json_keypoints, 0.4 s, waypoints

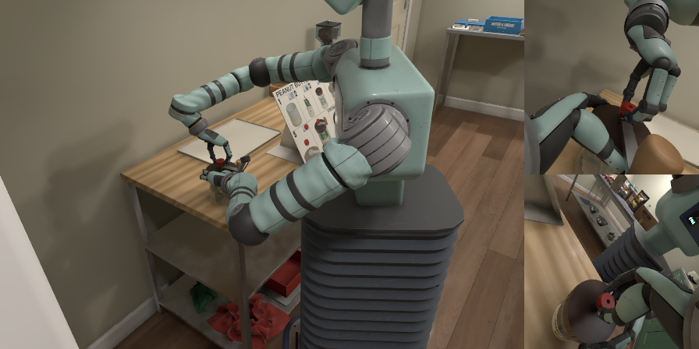R 425 -208 145, 0 0 -100, -97 25 0, 21, tips 12 23 104, 20 57 105, 5 56 105. L 425 -201 104, 0 -93 -37, -100 0 -1, 81, tips 13 17 99, 19 -92 102, 4 -91 104. Base. Camera 185 883 779, 8 -84 -53, -100 -7 -4
{"right": {"points": [425.5, -207.9, 265.5, 444.9, -213.4, 145.4, 405.4, -203.1, 145.5], "thumb": [12.2, 22.9, 104.5], "index": [20.3, 56.6, 105.2], "middle": [5.4, 56.2, 105.3]}, "left": {"points": [425.2, -89.5, 148.8, 375.2, -200.8, 103.7, 475.8, -200.9, 104.4], "thumb": [12.6, 17.3, 99.5], "index": [18.5, -91.7, 101.7], "middle": [3.8, -91.3, 104.3]}, "base": [0.0, 0.0, 0.000]}

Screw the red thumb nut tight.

{"right": {"points": [425.9, -207.9, 264.4, 434.0, -217.3, 144.5, 417.1, -199.9, 144.4], "thumb": [15.7, 45.5, 97.1], "index": [18.4, 43.8, 102.1], "middle": [4.5, 43.3, 101.0]}, "left": {"points": [425.7, -89.6, 148.2, 375.3, -200.9, 103.5, 475.9, -201.0, 103.3], "thumb": [13.1, 12.0, 101.1], "index": [17.0, -79.8, 104.7], "middle": [3.8, -82.7, 105.5]}, "base": [0.0, -0.1, 0.000]}
